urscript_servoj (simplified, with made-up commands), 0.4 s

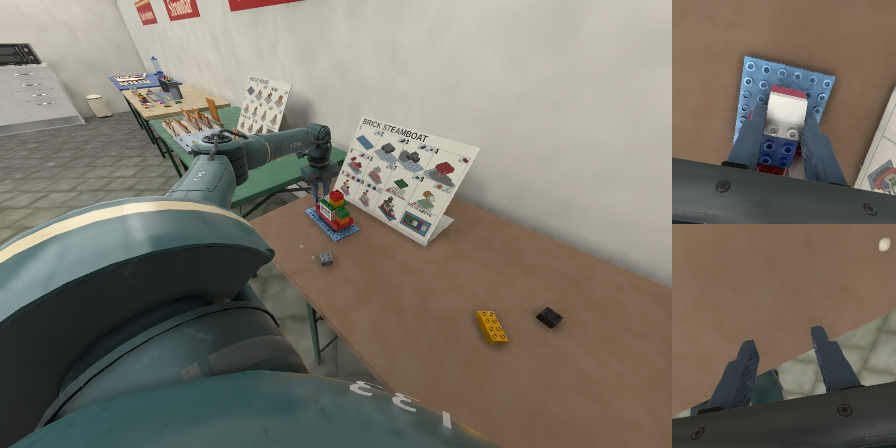R joints 111 89 -112 128 90 -89 -123, 320 -366 883, 0 0 -100, -30 -95 0, 48. L joints 82 65 -88 54 -89 83 -108, 487 575 835, 1 0 -100, 99 -13 1, 31. Torso joints 321. Base. Head 47 40. Camera 85 61 1259, 52 57 -64, 74 -68 0
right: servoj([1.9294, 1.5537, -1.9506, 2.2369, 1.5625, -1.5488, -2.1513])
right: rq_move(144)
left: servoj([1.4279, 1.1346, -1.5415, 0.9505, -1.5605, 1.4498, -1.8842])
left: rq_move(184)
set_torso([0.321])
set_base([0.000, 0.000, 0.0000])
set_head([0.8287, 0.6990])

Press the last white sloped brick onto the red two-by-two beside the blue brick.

right: servoj([1.9315, 1.5555, -1.9485, 2.2374, 1.5648, -1.5520, -2.1525])
left: servoj([1.4299, 1.1376, -1.5404, 0.9557, -1.5582, 1.4568, -1.8822])
left: rq_move(161)
set_torso([0.320])
set_base([0.000, 0.000, -0.0004])
